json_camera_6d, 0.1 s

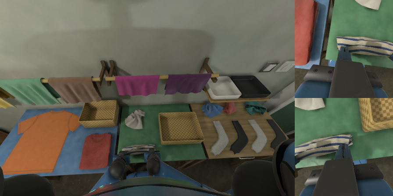R 26 369 784, -3 14 99, 100 -4 3, 7. L -155 384 773, -2 14 99, 100 -4 3, 2. Base. Head -3 52. Camera 1684, 0 -62 -78
{"right": {"position": [0.026, 0.369, 0.784], "rotation": [-0.043, -0.990, 0.134, 0.999, -0.039, 0.035], "gripper": 0.007}, "left": {"position": [-0.155, 0.384, 0.773], "rotation": [-0.039, -0.990, 0.136, 0.999, -0.036, 0.026], "gripper": 0.002}, "base": [0.000, 0.000, 0.000], "head": [-0.053, 0.900]}

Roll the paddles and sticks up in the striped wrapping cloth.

{"right": {"position": [0.028, 0.379, 0.789], "rotation": [-0.042, -0.991, 0.124, 0.999, -0.037, 0.038], "gripper": 0.007}, "left": {"position": [-0.154, 0.393, 0.777], "rotation": [-0.039, -0.992, 0.118, 0.999, -0.037, 0.025], "gripper": 0.003}, "base": [0.000, 0.000, 0.000], "head": [-0.053, 0.900]}
